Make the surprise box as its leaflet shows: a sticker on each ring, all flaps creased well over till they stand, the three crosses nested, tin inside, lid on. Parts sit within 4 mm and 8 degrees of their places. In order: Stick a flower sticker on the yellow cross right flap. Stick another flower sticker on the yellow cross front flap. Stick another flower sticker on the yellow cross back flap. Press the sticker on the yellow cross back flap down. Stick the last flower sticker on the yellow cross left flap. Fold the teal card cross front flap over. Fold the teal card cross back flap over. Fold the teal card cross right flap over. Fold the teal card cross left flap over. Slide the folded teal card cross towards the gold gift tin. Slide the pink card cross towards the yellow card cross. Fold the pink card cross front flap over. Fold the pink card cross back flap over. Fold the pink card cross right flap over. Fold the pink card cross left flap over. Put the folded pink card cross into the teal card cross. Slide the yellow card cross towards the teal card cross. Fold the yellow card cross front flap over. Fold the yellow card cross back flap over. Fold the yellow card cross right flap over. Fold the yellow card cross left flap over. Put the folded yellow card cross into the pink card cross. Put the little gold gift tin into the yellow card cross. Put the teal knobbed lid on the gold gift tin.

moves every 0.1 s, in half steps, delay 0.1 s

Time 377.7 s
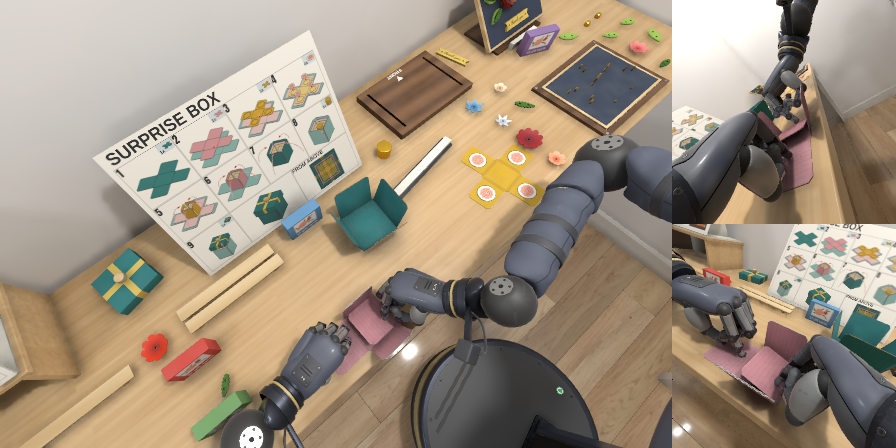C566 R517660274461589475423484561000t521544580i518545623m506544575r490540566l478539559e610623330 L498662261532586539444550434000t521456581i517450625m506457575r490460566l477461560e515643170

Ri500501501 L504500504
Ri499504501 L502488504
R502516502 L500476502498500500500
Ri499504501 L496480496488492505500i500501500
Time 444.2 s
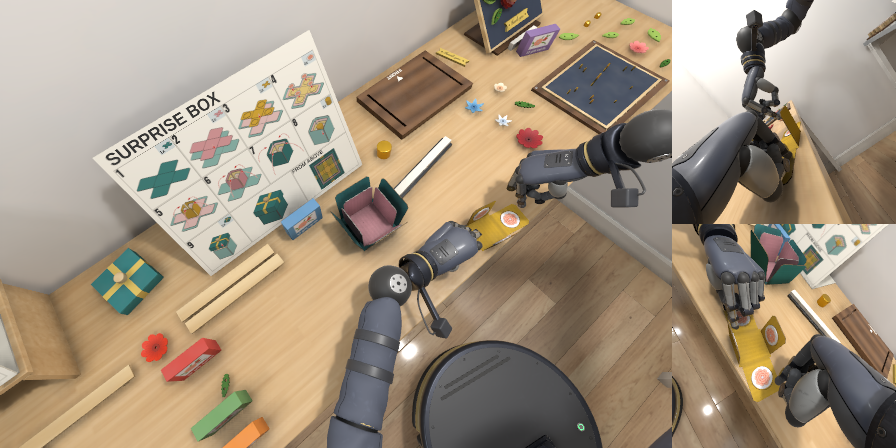C566 R589652327508599488410512541000t521544580i517548624m506544574r490540566l478538560e687588326 L563662307552578534434562457000t521456581i517449625m506457575r490460566l477461560e499635207

R524508502497532486500
R524508504497532486500 Li500502499
R524510502497532486500
R522512502497530488500
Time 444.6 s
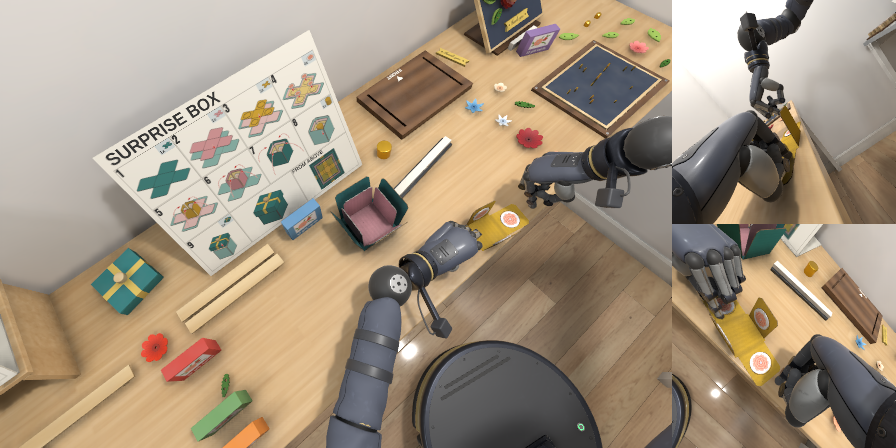C566 R595654327514598483424522561000t521544580i517548624m506544574r490540566l478538560e687587326 L563662307552578534434562457000t521456581i517449625m506457575r490460566l477461560e499635207

R514522503497518492500
R506534504
R500534504
R496526500500500500500
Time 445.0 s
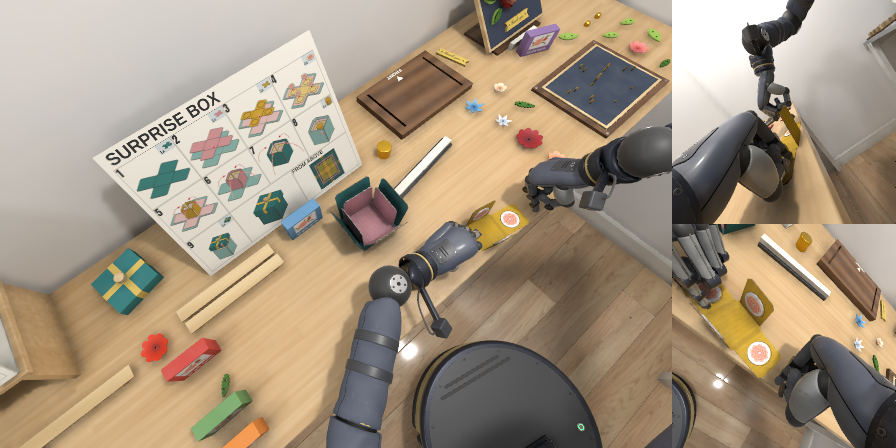C566 R599659328517597480433526569000t521544580i517548624m506544574r490540566l478538560e686589326 L563662307552578534434562457000t521456581i517449625m506457575r490460566l477461560e499635207

R494514498
R492506497
R490506495
R488504495
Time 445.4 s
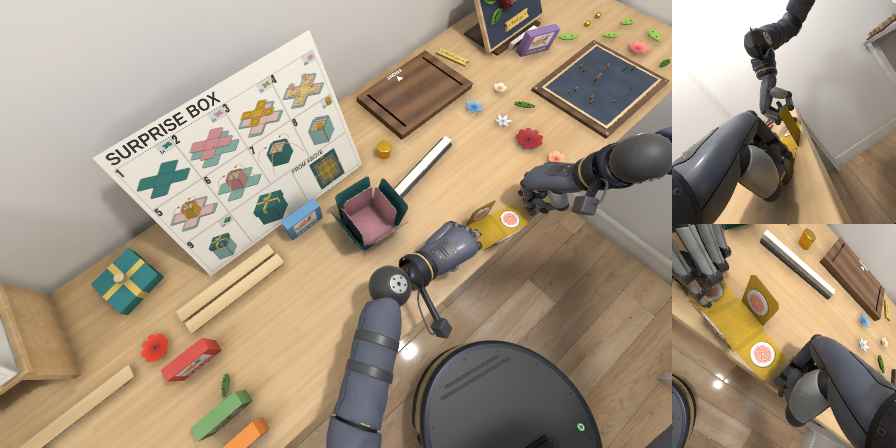C566 R597661327517597480433526569000t521544580i518545623m506544574r490540566l478538560e685590327 L563662307552578534434562457000t521456581i517449625m506457575r490460566l477461560e499635207

R483504493
R483504493i499504501
R488502495
R487500493
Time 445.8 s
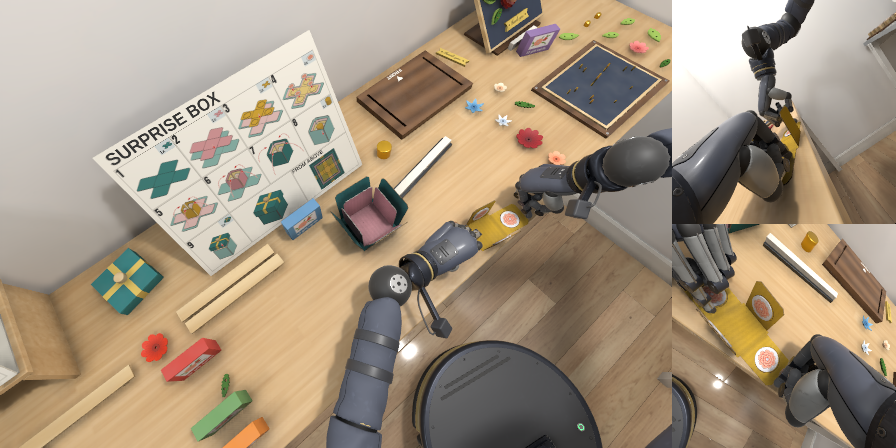C566 R595662326517597481433526570000t521544580i518544623m506544574r490540566l478538560e682591327 L563662307552578534434562457000t521456581i517450625m506457575r490460566l477461560e499635207

R487496493i499505502
R488490495i499505502
R490486495i499505502e496488502 Li500499500
R490482495
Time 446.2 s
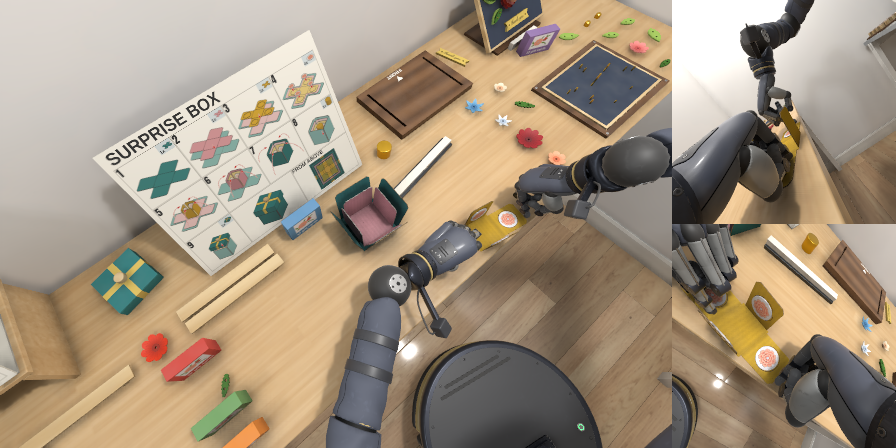C566 R594660326517597480433526570000t521544580i517547624m506544574r490540566l478538560e681591328 L562662307552578534434562457000t521456581i517452625m506457575r490460566l477461560e498635207

R486478495 Li499498500
R483476493 Li499497500
R479474489 Li499496500
R479476489
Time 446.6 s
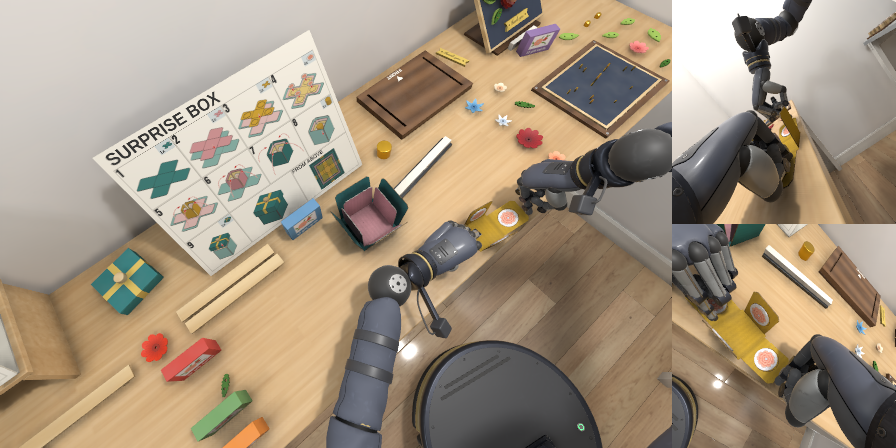C566 R593656325517597481433526570000t521544580i517547624m506544574r490540566l478538560e681588328 L562662307552578534434562457000t521456581i517452625m506457575r490460566l477461560e499635207

R494486496i499505501 Li499496501
R514500505 Li499495501
R525518514i499505501
R527532516i500500501
